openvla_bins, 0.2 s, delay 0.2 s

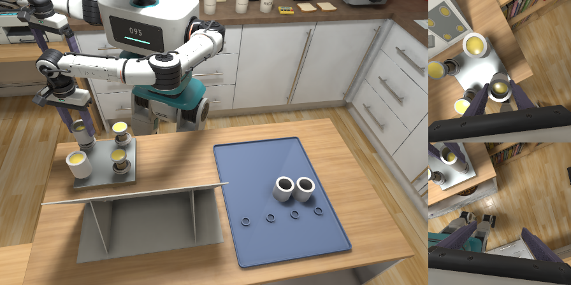R -556 -307 1040, -4 66 75, -93 -29 20, 128. L -446 -42 953, -4 66 75, -98 -18 10, 58. Base. Camera 837, 5 -66 -75

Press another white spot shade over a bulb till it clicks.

128 128 128 128 128 128 255 128 129 129 128 128 128 96 128 128 128
